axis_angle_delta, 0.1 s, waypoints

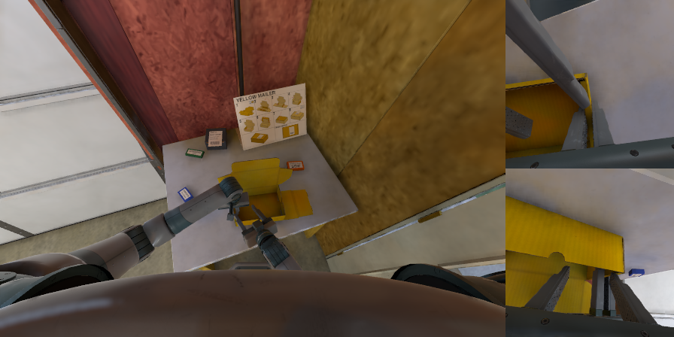R 407 32 84, 74 43 -52, -48 88 5, 76. L 430 83 30, 3 2 -100, -14 99 2, 9. Base. Head 0 57. Camera 118 -1 894, 54 0 -84, 0 -100 0

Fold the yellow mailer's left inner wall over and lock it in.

right position: 0.2 -0.2 -0.8; rotation: -0.98 0.06 -0.20 3.3
left position: 0.0 0.0 -0.1; rotation: 0.93 0.34 0.14 0.6; gripper: 0.8
base: 0.0 0.0 0.0
head: 0.6 -0.5
